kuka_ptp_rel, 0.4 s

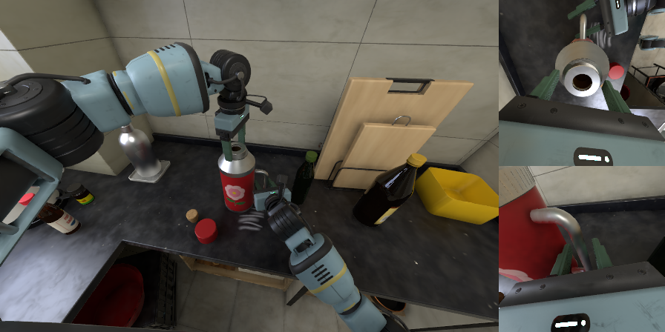R joints 44 7 -39 104 -17 -50 -145, 597 -27 106, 91 25 -32, 27 -96 -1, 38. L joints 127 13 -94 67 -79 93 -55, 591 64 267, 1 0 -100, -95 33 -1, 81. Torso joints 417. Base. Head 3 43. Camera 191 4 569, 73 3 -68, 5 -100 0

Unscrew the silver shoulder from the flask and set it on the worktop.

R: PTP_REL {A1 0.09, A2 -0.06, A3 -0.01, A4 -0.24, A5 -0.01, A6 0.12, A7 0.05}
R: GRIP(0.4)
L: PTP_REL {A1 -0.02, A2 -0.03, A3 -0.01, A4 -0.10, A5 0.00, A6 0.00, A7 -0.06}
